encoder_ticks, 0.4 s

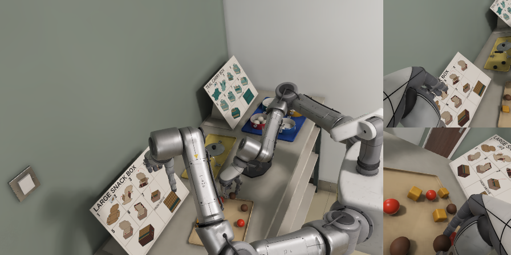R joints 91 50 -89 127 57 -50 61, 557 23 863, 0 0 -100, 65 76 0, 15, tips 15 28 134, 16 70 135, 7 47 75, -10 44 67. L joints 95 76 -37 90 102 -99 14, 603 351 1250, 0 -1 -100, -87 50 0, 104, tips 9 10 133, 25 -112 135, 7 -113 135, -11 -113 131. Torso joints 560. Base. Camera 36 987 1995, 47 -68 -56, -87 -47 -15
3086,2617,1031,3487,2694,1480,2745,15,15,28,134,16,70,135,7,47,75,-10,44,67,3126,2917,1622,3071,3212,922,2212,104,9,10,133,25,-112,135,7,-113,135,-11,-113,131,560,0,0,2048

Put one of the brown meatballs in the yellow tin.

3179,2738,1077,3539,2866,1464,2684,0,15,32,133,17,65,135,7,47,75,-10,44,66,3125,2917,1622,3071,3211,922,2212,104,9,10,133,25,-112,135,6,-113,135,-11,-113,131,560,0,0,2048
